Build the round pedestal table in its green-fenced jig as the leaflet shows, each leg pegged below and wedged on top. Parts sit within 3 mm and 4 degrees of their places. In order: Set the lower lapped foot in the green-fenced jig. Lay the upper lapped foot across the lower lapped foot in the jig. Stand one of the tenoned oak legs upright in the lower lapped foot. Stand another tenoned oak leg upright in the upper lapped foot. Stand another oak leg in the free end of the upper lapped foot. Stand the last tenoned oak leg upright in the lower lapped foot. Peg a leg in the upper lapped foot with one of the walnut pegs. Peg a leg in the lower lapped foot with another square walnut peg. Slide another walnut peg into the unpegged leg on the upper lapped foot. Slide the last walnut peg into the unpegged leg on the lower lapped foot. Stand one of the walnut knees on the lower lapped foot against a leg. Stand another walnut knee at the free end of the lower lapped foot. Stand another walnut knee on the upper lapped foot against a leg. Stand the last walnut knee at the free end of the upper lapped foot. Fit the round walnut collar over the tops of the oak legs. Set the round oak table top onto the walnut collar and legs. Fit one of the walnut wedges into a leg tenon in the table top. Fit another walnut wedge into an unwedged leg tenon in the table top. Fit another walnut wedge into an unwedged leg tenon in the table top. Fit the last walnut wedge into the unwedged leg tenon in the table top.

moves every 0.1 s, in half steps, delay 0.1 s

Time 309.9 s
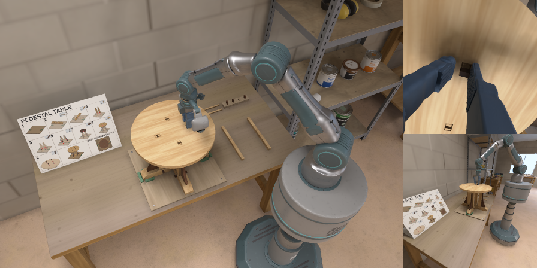C552 R497804495502600496541495409024e565683463

R504474496
R510456498
R531458528
R556472563
R572488590501500499500
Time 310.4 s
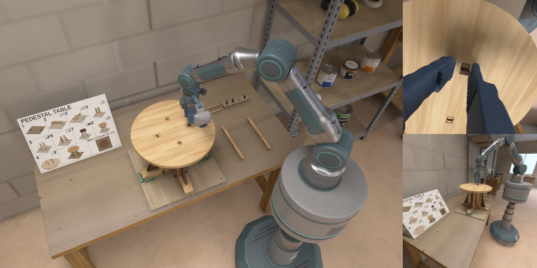C552 R501798498502600496541496409024e569680463

R576498597503500500500
R576508597
R575518595
R569532595
R563546595503500500500
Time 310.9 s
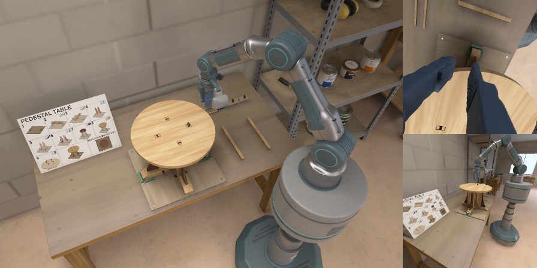C552 R520800523501600497541496409024e578679474

R558558593
R553566588
R551572586
R548574586
R546574584503500500500
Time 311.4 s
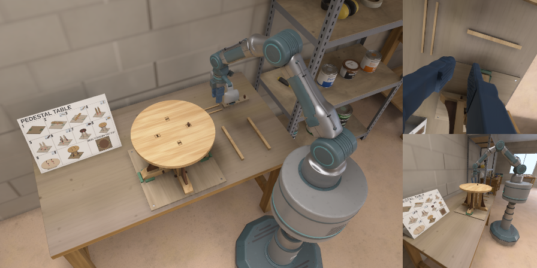C552 R534817547502600497541497409024e580689490

R546576584
R545576583
R545578583
R545578583504500501500
R545578583
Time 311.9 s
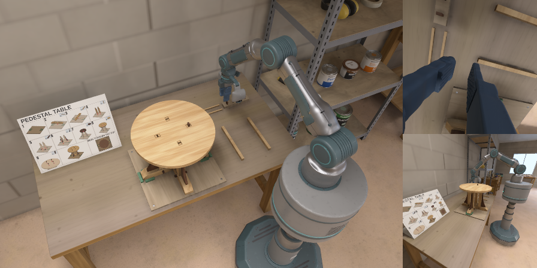C552 R545837569502600497541497409024e582708507

R544576584
R544576584504500501500
R543576581
R541574576504500501500
R535560562
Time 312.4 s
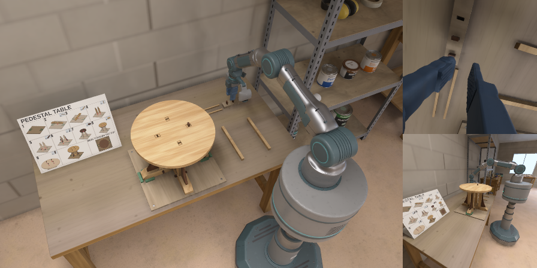C552 R557858591501600499541499409024e588733521

R526544545504500501500
R513520524
hold
hold
hold
